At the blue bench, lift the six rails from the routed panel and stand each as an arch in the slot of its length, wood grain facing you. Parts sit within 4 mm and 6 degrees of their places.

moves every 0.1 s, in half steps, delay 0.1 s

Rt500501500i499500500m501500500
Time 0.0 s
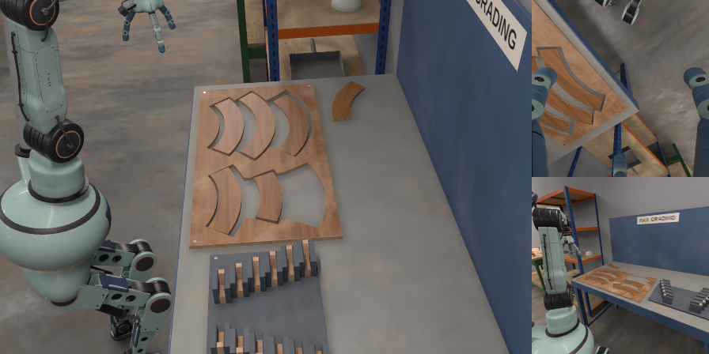C540 R409703652500600500457500590142t500418647i571541647m429541647e357643581

R504502499500508500500t500512500i490494500m510494500
R512506500500518500500
R520512501498532500500t500511500i491495500m509495500
R528518500498546500500t500507499i491495499m509495499
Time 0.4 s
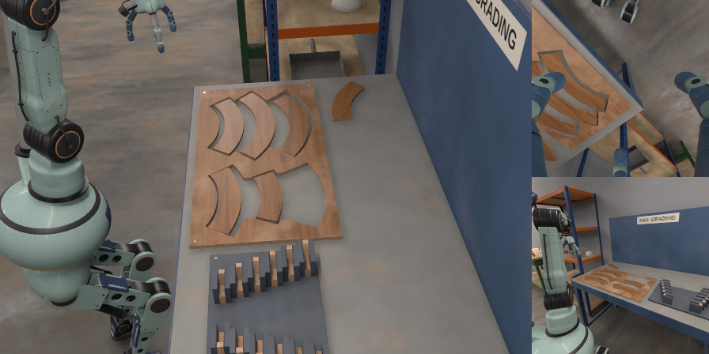C540 R413705652500600499475501597123t500431647i560535647m440535647e358643583

R536522498498554500500t500506500i491495500m509495500
R540524498498560498500t500505500i491495500m509495500
R542526499498562498500t500506500i491495500m509495500
R540524500498562498500t500507500i496498500m504498500
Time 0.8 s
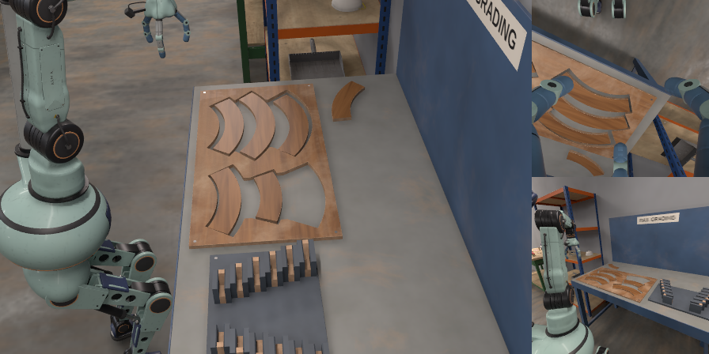C540 R420709651499600498514502599104t500437647i551529647m449529647e362644588

R542524499498562498500t500508500i496498500m504498500
R542526497498562498500t500499500i496497500m504497500
R542528497498562498500t500509500i482489498m518489498
R542526497499562496500t500502500i499499500m501499500
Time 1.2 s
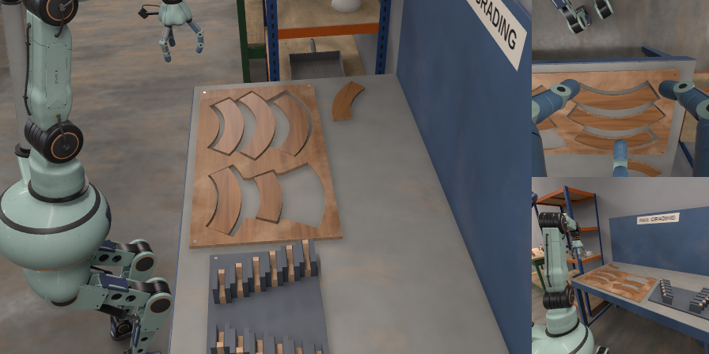C540 R430715651498600496559504581090t500442647i544525647m456525647e367646593

R542526497499562496500t500504500i499499500m501499500
R542526497498564498500i509505501m491505501
R544528499498564498500i505503500m495503500
R544528497500562498500
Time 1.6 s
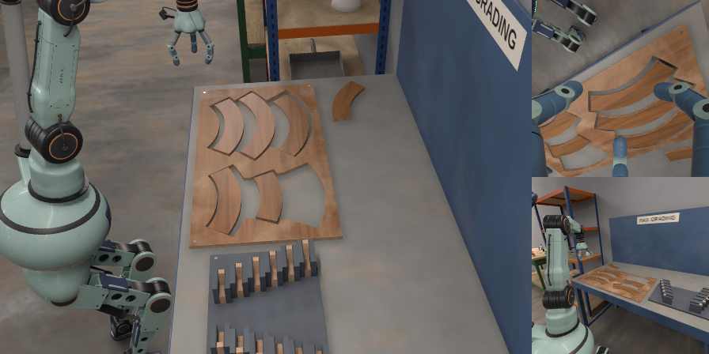C540 R440722650498600496592504538090t500446647i546526647m454526647e374648597

R542528497500562498500
R542526497499562496500
R542528497499562496500
R542526495500562498500
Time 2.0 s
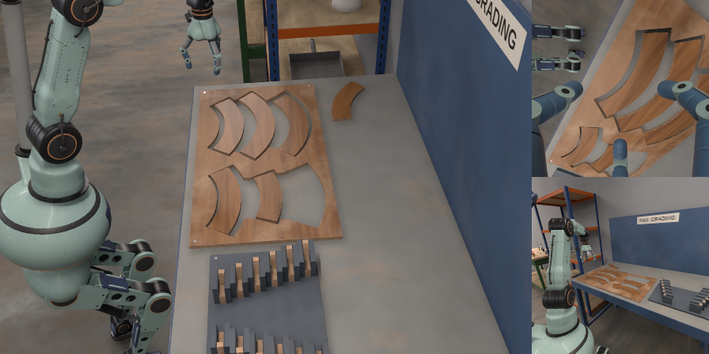C540 R450728650497600496600502491092t500446647i547527647m453527647e380652601

R542528495500562498500
R542528495499562496500
R542528495499562496500
R542528495500562498500
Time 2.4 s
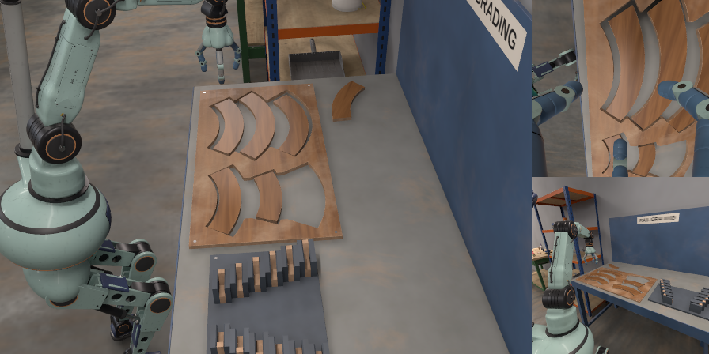C540 R458734649497600497587501451092t500446647i547527647m453527647e387656604

R542530495500562498500
R542528497500564498500
R542528495499564496500
R542528495499562496500
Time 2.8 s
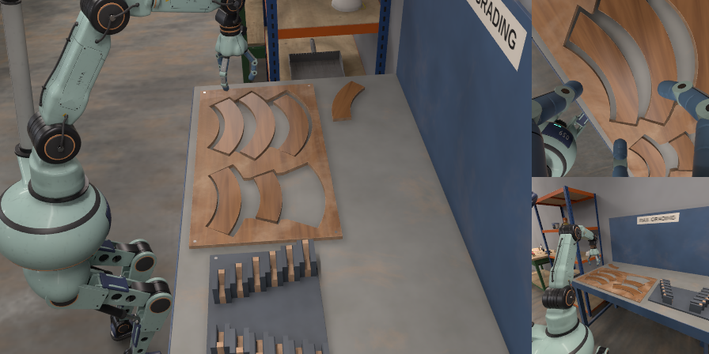C540 R468741648497600497549499413092t500446647i547527647m453527647e395661606

R542528495500562498500
R541530493500564498500
R540528494501562496500
R538526494501560496500
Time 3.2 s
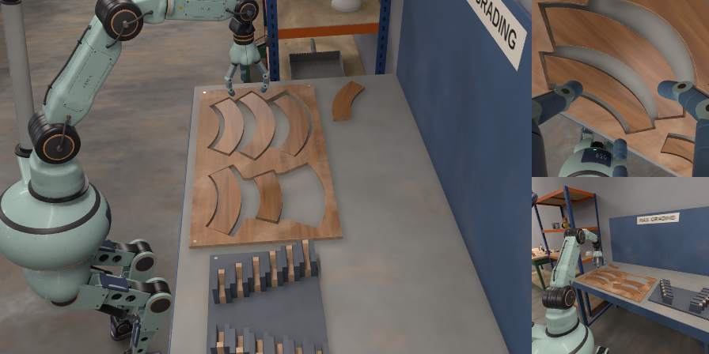C540 R476746647498600499508499400092t500446647i547527647m453527647e401666608

R538526496502562498500
R538526496502560498500
R534522495499552496500
R526518496500542498500
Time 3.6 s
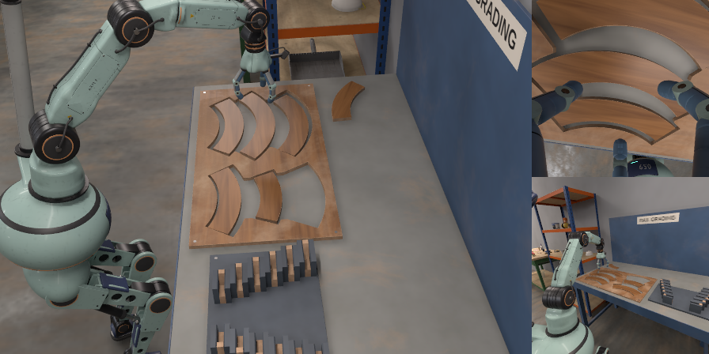C540 R485752645499600499461499408092t500446647i547527647m453527647e407672609

R514512498502526498500
hold
hold
hold
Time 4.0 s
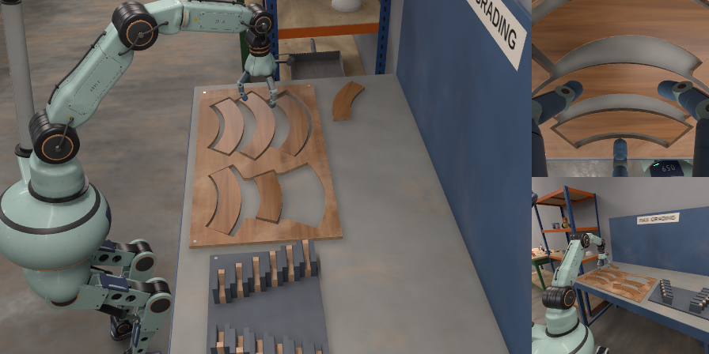C540 R486754645500600500453500412092t500446647i547527647m453527647e409673609

R502504500
R508526499
R514550498500498500500
R518560499
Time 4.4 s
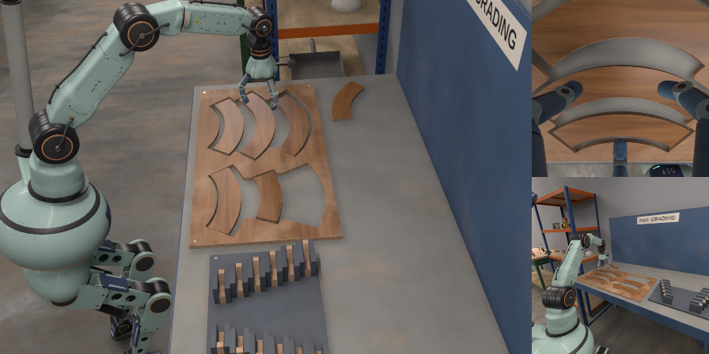C540 R488759645500600500454500411092t500446647i547527647m453527647e411675609

R516558499500498500500
R510556498
R506550499
R502542500
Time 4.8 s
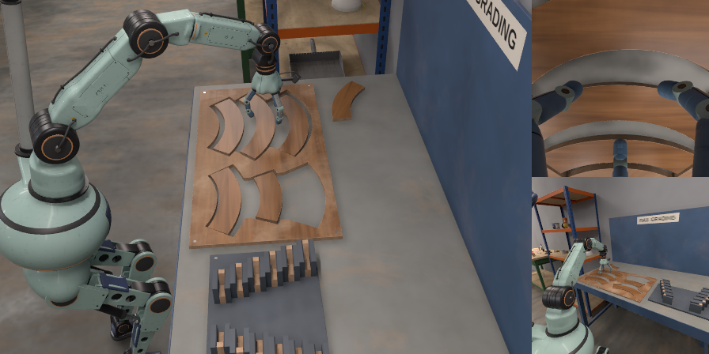C540 R490771645500600500455500411092t500446647i547527647m453527647e415681610

R500534500
R500520500
hold
hold
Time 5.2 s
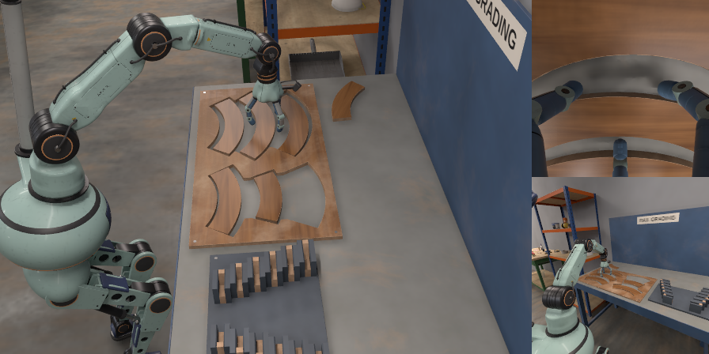C540 R490776645500600500455500411092t500446647i547527647m453527647e416682611

hold
R500502500
R500506500
R500510500
R500512500
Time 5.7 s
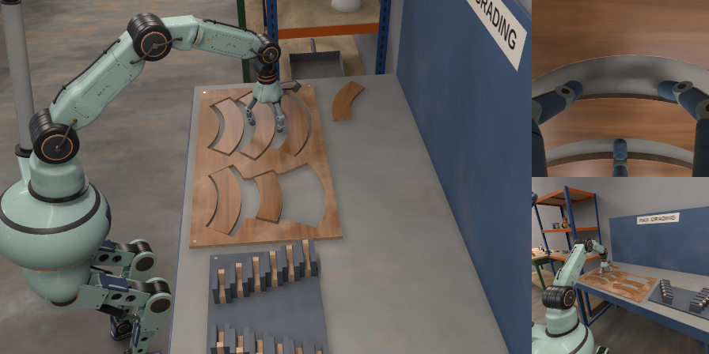C540 R491778645500600500455500411092t500446647i547527647m453527647e416683611

R500510500
R500500500
hold
hold
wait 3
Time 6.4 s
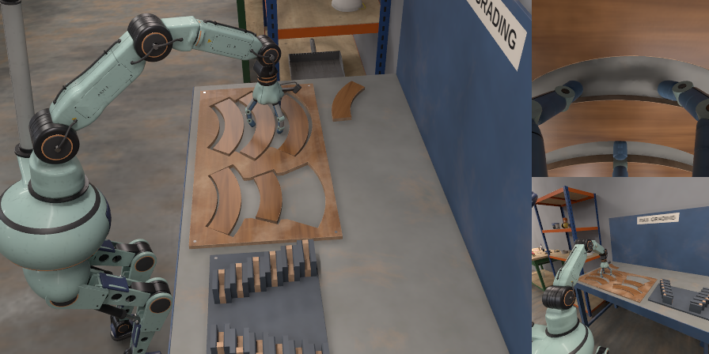C540 R491778645500600500455500411092t500446647i547527647m453527647e416683611

Rt500502500i498499500m502499500
Rt500512500i490494500m510494500
hold
Rt500512500i490494500m510494500
Rt500512500i489494500m498501500
Rt500499500i489494500m497502500
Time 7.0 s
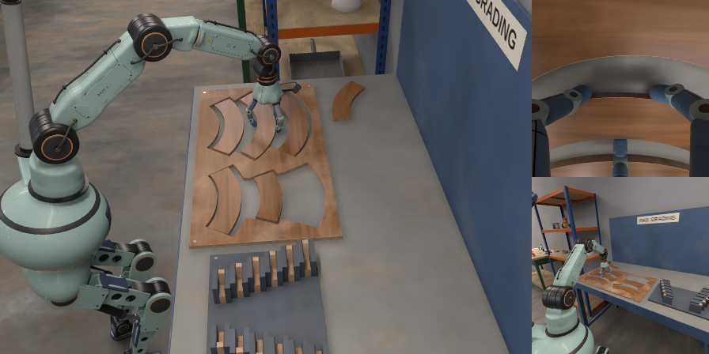C540 R491778645500600500455500411071t500458647i536520647m459524647e416683611

Rt500503499i496499499m507496499
Rt500506498i494498498m519489497
Rt500514496i487493494m522487495
Rt500512497i485493495m520489496
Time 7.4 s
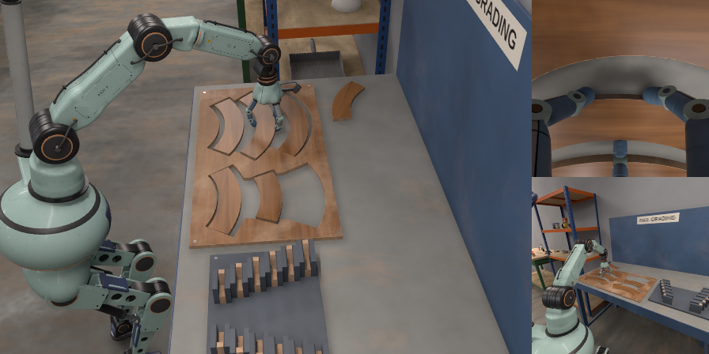C540 R490778645500600500455500411066t500461646i533516646m459524647e416683611

Ri486495496
Ri488500498m519488496
hold
Ri489501498m519487496
R502498500500496500500
R508496499500492500500i488502498
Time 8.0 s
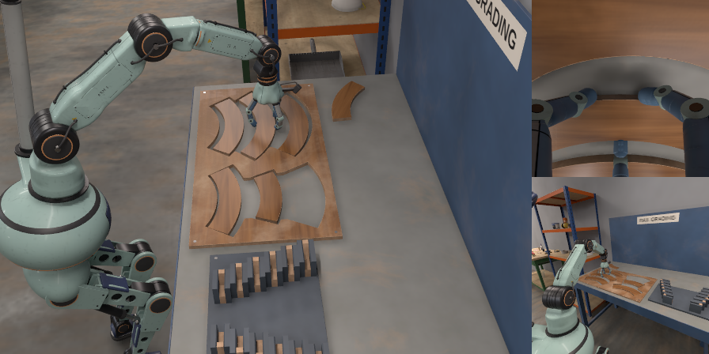C540 R491778645500600500456500410063t500462646i530513645m458524647e416683611

R508486499
R502474500
R500460500
R500450500
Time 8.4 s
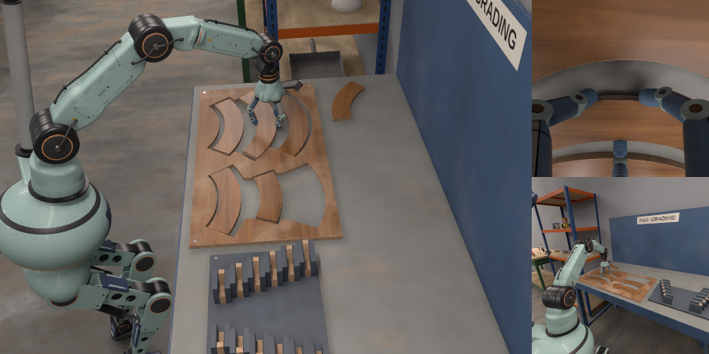C540 R492773645500600500458500409063t500463646i529514645m458524647e416682611

R502444488500498500500
R506442471500496500500i488502497
R513446441504494497500
R521456416507492495500
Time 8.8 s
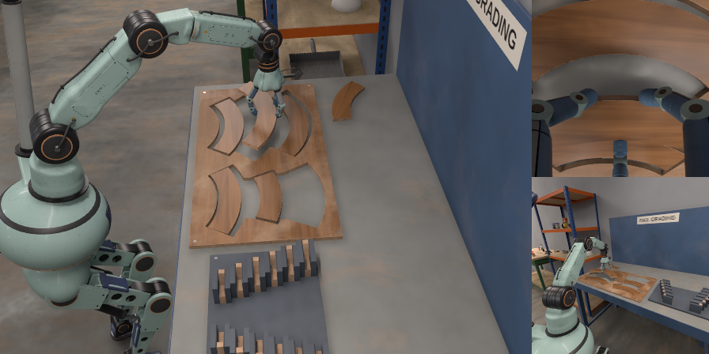C540 R493761638501600501461502408063t500463646i529515645m457524647e413677606

R523460401509492494500
R523462399511494492500
R523464399513494490500
R522466395512494488500
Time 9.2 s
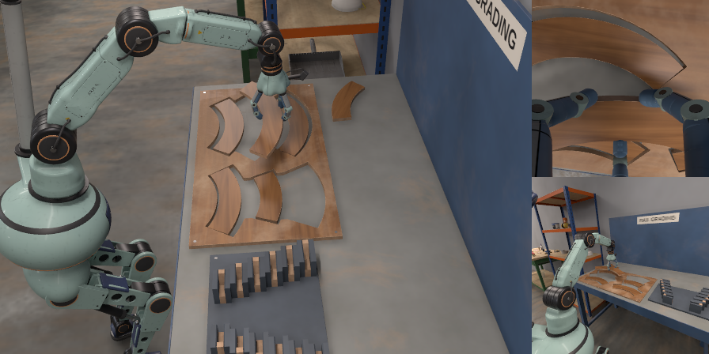C540 R498753619506599509465511407063t500463646i529515645m457524647e410670595

R520470396510494488500t500508498i489503497
R518472396510494486500
R516472398512496484500
R516472394509496482500
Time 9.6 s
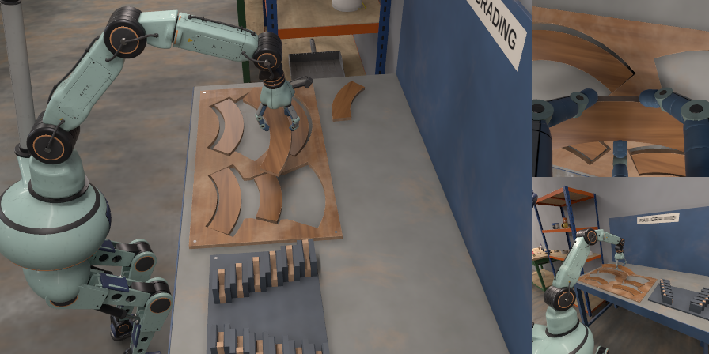C540 R504746593517596520472524407063t500464646i529516645m457525647e407666584

R516472394509496480500
R514474397509498478500
R512474397506498477500
R509474393506498477500
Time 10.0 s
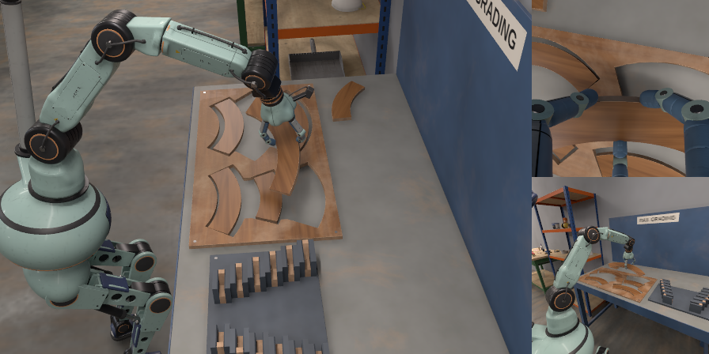C540 R507740570532591527479535409063t500464646i529516645m457525647e404663575

R510476395506500477500
R510478395504502475500
R508480396504502473500t500506498i490503498
R506480394504502471500
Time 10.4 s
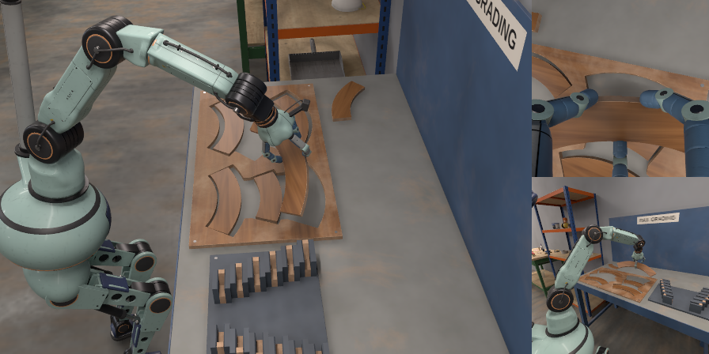C540 R510736549547583530485541410063t500464646i528516645m457525647e403663565

R504482394503504469500
R503484392503506469500
R501488392503508469500
R501490392503508467500
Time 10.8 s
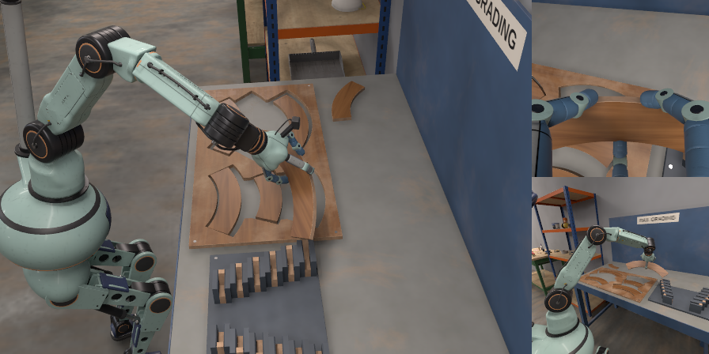C540 R511731523568567531493547412063t500464645i528517645m456525647e402665555

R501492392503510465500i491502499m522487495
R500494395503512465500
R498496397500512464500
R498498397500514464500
